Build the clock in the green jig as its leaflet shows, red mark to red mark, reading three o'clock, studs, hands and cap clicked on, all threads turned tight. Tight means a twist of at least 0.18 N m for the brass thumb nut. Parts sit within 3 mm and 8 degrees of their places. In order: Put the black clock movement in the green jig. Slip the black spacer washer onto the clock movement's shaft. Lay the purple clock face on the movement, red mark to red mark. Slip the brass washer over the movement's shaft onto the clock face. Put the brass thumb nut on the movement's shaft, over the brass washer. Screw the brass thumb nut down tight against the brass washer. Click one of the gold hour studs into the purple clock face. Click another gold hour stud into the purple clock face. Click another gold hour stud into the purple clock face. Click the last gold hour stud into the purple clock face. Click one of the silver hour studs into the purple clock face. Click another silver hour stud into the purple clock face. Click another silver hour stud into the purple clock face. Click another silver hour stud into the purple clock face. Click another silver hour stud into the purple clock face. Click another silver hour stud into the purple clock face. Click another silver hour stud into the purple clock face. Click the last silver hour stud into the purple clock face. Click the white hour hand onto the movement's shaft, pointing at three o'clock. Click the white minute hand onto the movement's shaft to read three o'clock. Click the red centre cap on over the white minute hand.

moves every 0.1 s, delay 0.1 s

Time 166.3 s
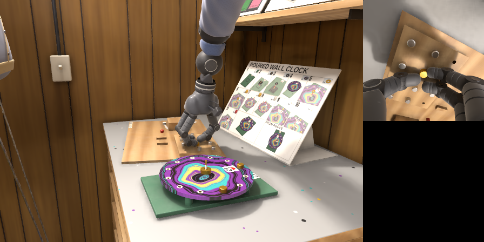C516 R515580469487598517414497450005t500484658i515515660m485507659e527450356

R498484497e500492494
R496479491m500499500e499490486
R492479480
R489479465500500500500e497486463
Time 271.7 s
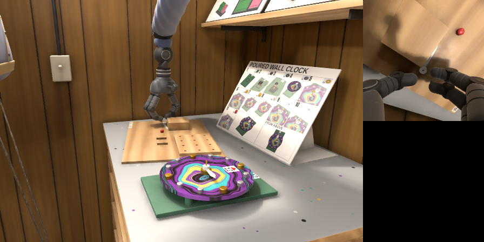C516 R484579537497600498422497437022t500477658i515522661m485521660e506453440

R499501499
hold
R499499500
R499499500
R500502500
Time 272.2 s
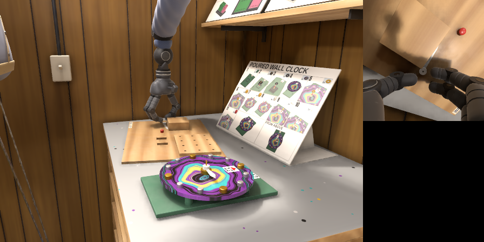C516 R484580537498600498422497437022t500477658i515522661m485521660e506454440

R501506500
R500506501
R499504500
R499501500
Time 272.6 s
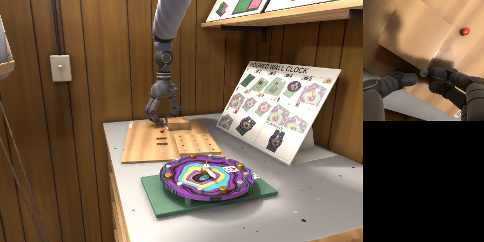C516 R484582537498600498422497437022t500477658i515522661m485521660e506455440

hold
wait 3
R499499499
hold
hold
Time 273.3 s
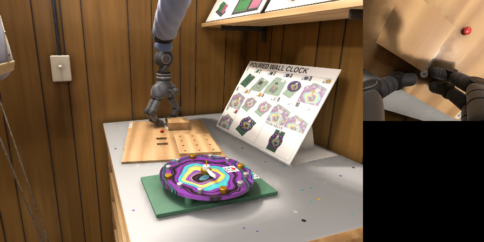C516 R484583537498600498422497437022t500477658i515522661m485521660e506456440

hold
Rt500505500i500494499m500495500
hold
Rm500495500
Rt500503500i500495500m500495500
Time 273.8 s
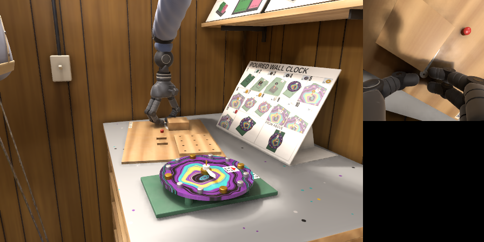C516 R484583537498600498422497437013t500481658i515517660m485517660e506456440

Ri500495500m500495500
Rt500503500m500495500
Rt500504500i500495500m500495500
Rt500499500i500501500m500495500
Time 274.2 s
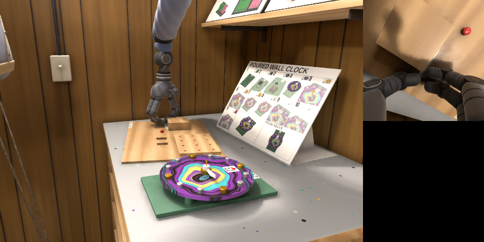C516 R484583537498600498422497437007t500483659i515513660m485512660e506456440

Rt500500499i500499499m500498500
Rt500502498i500498498m500500499
Rt500505498i500495498m500499498
Rm500499499
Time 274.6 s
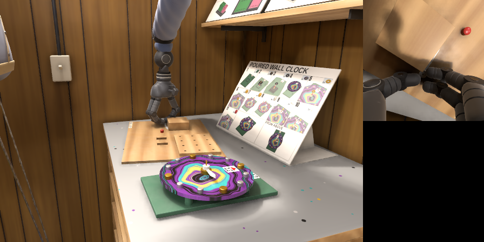C516 R484583537498600498422497437006t500483658i515513660m485509659e506456440

R498496499
R497491499
R497485500
R498480500m500499500
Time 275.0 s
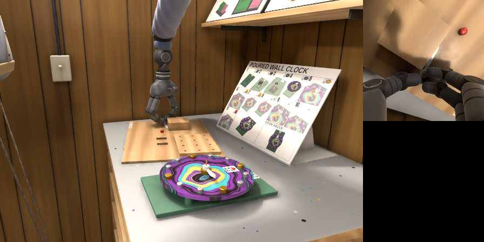C516 R484580537498600498423497437004t500484658i515514661m485508659e506455440

R500479495500499500500
R501482486500495500500
R504484473500490500500
R507485458500485500500e520481467
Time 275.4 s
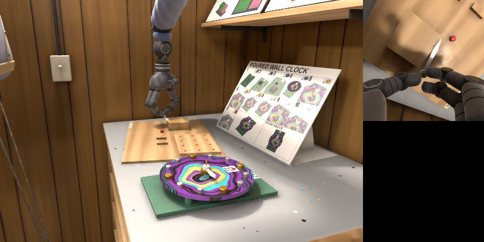C516 R484573532498600499426498433004t500484658i515514661m485507659e508449436

R510486447499481500500e522478459
R512487441499479501500e522479452
R514488440499478501500e521481448
R515491439499478501500e518482448
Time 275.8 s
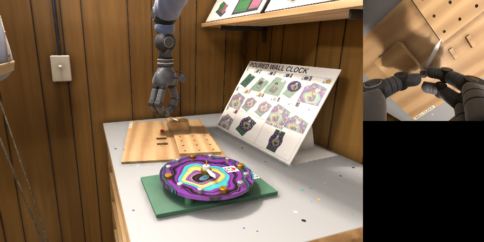C516 R489567509499600498449498414004t500484658i515514661m485507659e518440418

R515492439499478500500e516482446
R515492439499478500500e513482446
R515494440499479501500e510484446
R515494440499479501500e508484443
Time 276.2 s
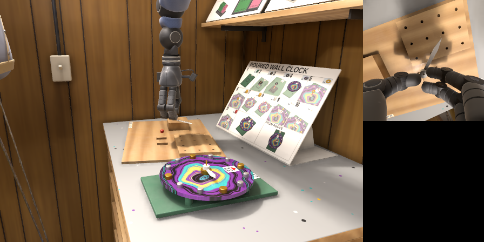C516 R496564482500600498480498402004t500484658i515514661m485507659e525431394

R515493440499478500500e505485443
R515495439499478500500e502485443
R516495440499479500500
R516495440499479500500
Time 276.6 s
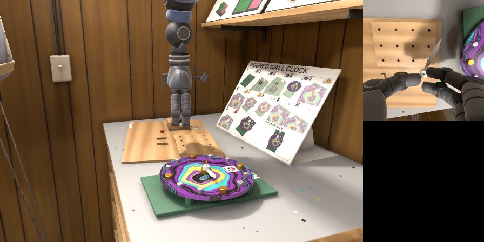C516 R503562454500600498513498401004t500484658i515514661m485507659e527424369

R515496439499479500500
R515497439499479500500e491490440
R515498441499479500500
R514499445499480500500
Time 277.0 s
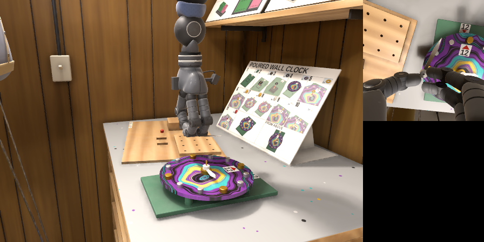C516 R510561427501600498545498411004t500484658i515514661m485507659e524418341

R512500451499483500500e487507446
R509501461499486500500e488516452
R506503472499490500500e490514464
R504504483500494499500t500503499i500493497
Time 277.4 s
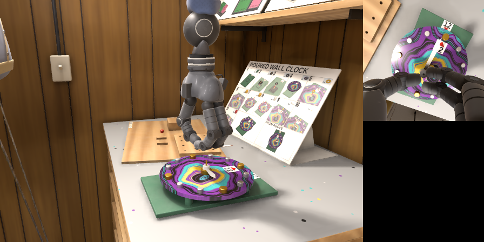C516 R515561407501600498565498424004t500484658i515514661m485507659e518420318

R502503491499497499500
R500503497499499500500
R499502501
R499501501
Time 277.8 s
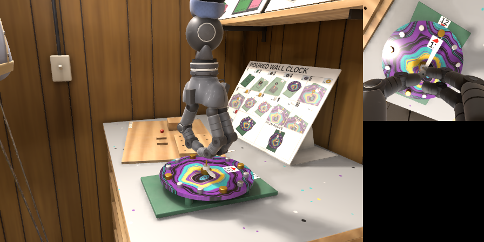C516 R517563403501600498568497427004t500484659i515513661m485507659e516423312

hold
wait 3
R499498501
R499498502
hold
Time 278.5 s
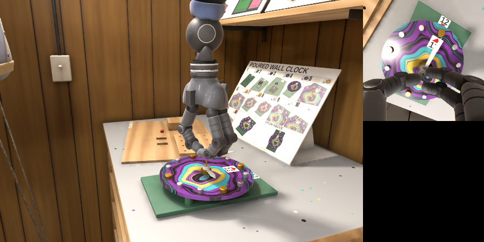C516 R517564404501600498568497427004t500484659i515513661m485507659e516423312

hold
hold
R500502500500501499500
R501505501501502499500
R500504500
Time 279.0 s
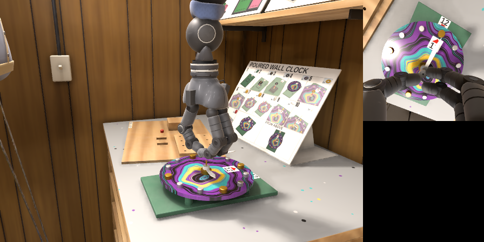C516 R517564404502600498568497427004t500484659i515513661m485507659e517423313

R498503500
R497502500
R497502500e499512494
R498501500e498515491
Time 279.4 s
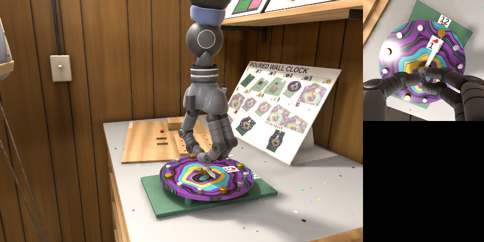C516 R517566404502600499567497426004t500484659i515513661m485507659e517425312

Re498513493
hold
hold
hold
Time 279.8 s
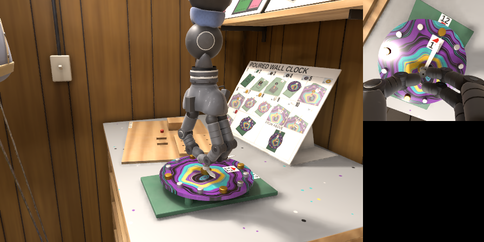C516 R517567403502600499567498426004t500484659i515513661m485507659e516430310

R499504501t500506496i500493496m500498499
R499508500t500510494i500490494m500496497
R499505500
Rt500511495i500489494m500496499
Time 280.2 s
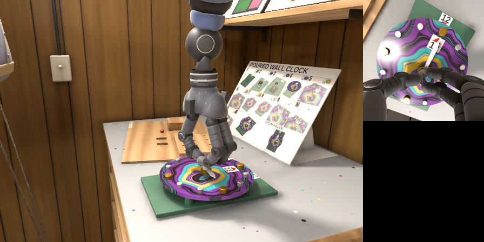C516 R517569404502600499567497426003t500484659i515513661m485506658e516431310

Ri500488494m500498500
R499499500
Rt500512493i500486492m500498499
R499499500499502500500t500517488i500481488m500494496
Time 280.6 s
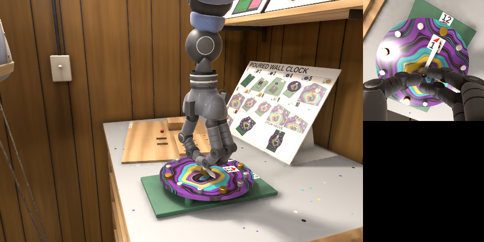C516 R517569404502600499567498426001t500485660i515514662m485502656e516431310

R499500500499503500500t500518488i500480488m500493496
R499502500500502500500t500520487i500479487m500493496
R499503500
R499505499
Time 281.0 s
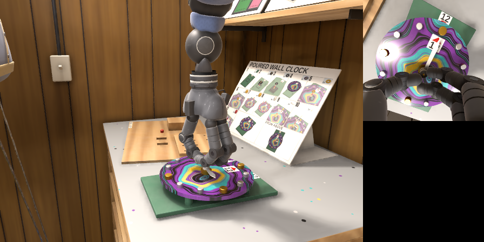C516 R517569404502600498565497424000t500485659i515514661m485498655e517431311

R499507499
R500509499
R500510499t500520487i500479489
R500510499499501501500
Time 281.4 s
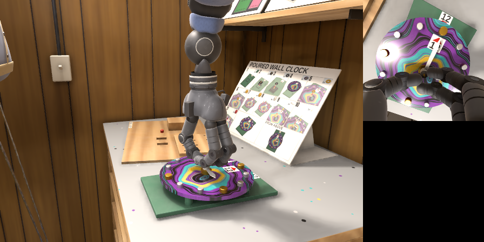C516 R517570404503600499565497424000t500486659i515515661m485498654e517432311

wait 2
R500507498
Rt500515491i500483493m500497498
R500504498t500505497i500494498m500499499
R500501498t500499500i500501500m500501500
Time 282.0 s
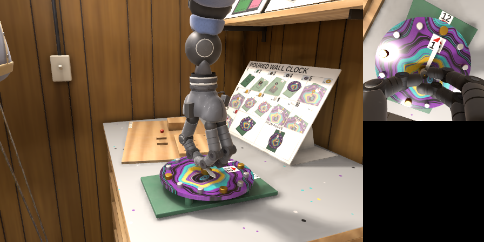C516 R517570404502600499565497424000t500486658i515515661m485498654e517432311

R500499499t500498500i500502500m500502500
R499496499t500497500i500504500m500504500
Rt500496500i500505501m500505501
R498496501t500491501i500508500m500518503
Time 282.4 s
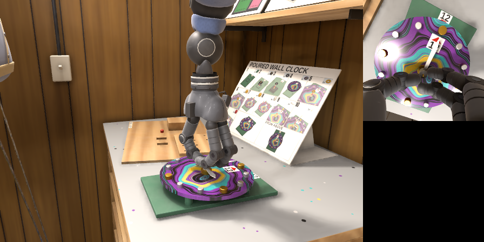C516 R517570404502600498565497424003t500483659i515517661m485500654e517432311

R498492501t500494500i500504499m500518504
R498487502t500497500i500502499m500515504
R496487509m500508503
R494488519t500501500
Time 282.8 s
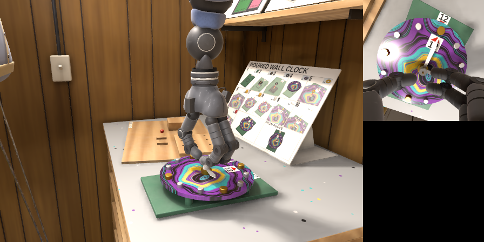C516 R517567404502600498564497424021t500476659i515522660m485517658e516430310

R489491534e511495531
R484493548500499500500e515496545
R481496557e517500556
R480498561m500501500e515503562
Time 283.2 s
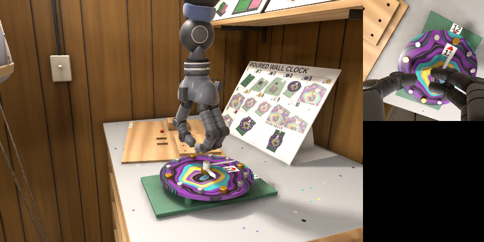C516 R513563417502600498565497424022t500477659i515522660m485521660e521428324

R478500562
R478501561
R479501561500499500500
R479504562e503509563
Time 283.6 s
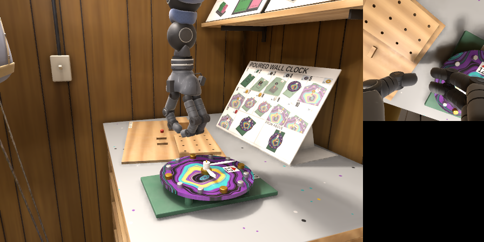C516 R504564444502600498565497424022t500477659i515522660m485521660e527430353

R478505562e499509563
R478506561e496512560
R478508561501499500500e493513559
R479509561
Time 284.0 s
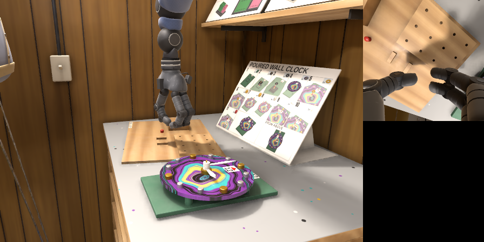C516 R495566472501600497566497425022t500477659i515522660m485522660e526434383

R480512558
R481514553
R485515542
R489515531
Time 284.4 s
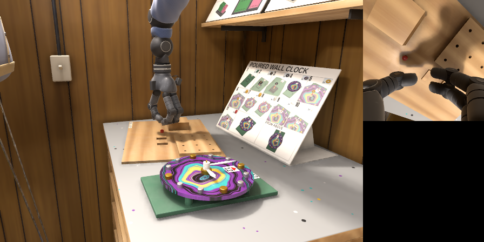C516 R487572497501600497566497425022t500477659i515522660m485522660e521440409

R493514519
R496511510
R498508503
R499505500
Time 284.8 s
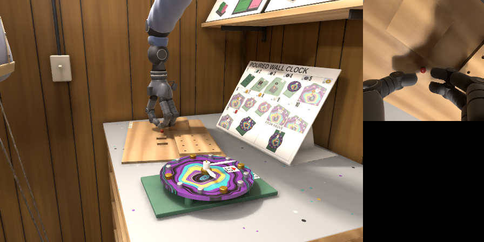C516 R483578507501600497566497425022t500477659i515522660m485522660e517446418

R499502500
hold
hold
hold
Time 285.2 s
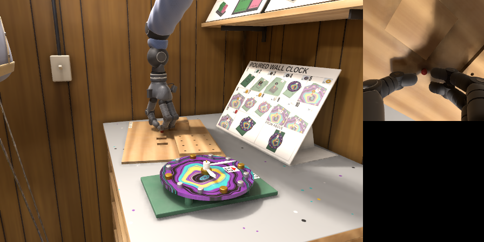C516 R483580507502600498566497425022t500477659i515522660m485522660e517447419

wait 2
R500500500
hold
R499499500
hold
R499499500
hold
R498501500
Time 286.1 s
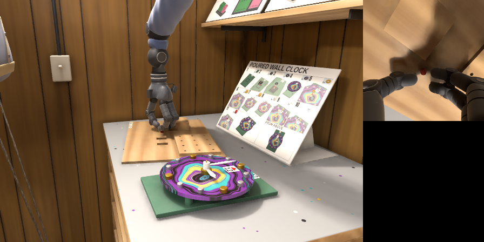C516 R484580507502600498566497425022t500477659i515522660m485522660e517447418

R498503499
R498504499
R498504500
R499504501
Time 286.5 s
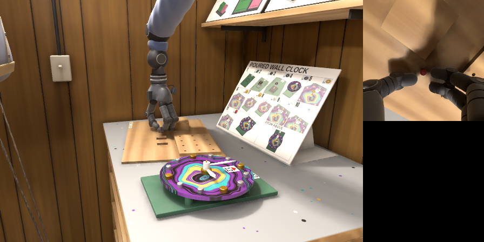C516 R483582506501600498566497425022t500477659i515522660m485522660e517448418

R499504501
R499503500
R499502500
R499501501
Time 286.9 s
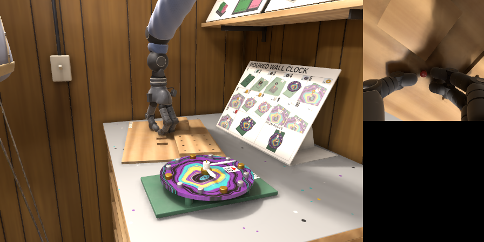C516 R483584506501600498566497425022t500477659i515522660m485522660e517449418

R499499500
hold
R499499501
hold
hold
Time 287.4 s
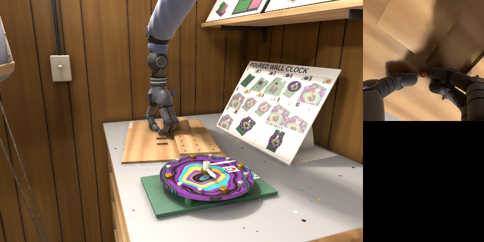C516 R483584506501600498566497425022t500477659i515522660m485522660e517449418

hold
R499497501
R499496501
hold
hold
